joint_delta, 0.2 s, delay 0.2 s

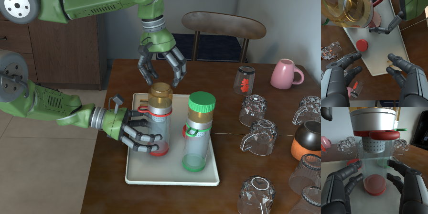R joints -64 1 32 19 64 88 12, 471 49 62, 96 -23 -18, -23 -97 0, 54, tips 18 -35 147, 18 36 147, -18 36 146, -18 -35 146. L joints -3 -31 76 59 39 -110 7, 498 161 169, 22 -7 -97, -82 53 -22, 61, tips 18 38 146, 18 -38 147, -18 -38 146, -18 38 146. Torso joints 781. Base. Camera 375 -696 656, 11 82 -56, 99 -10 4

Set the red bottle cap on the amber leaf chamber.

R500500500500500501499485t500524493i500466489m500466490r500534488 L488582473372448582898501t500500500i500500499m500500500r500500501
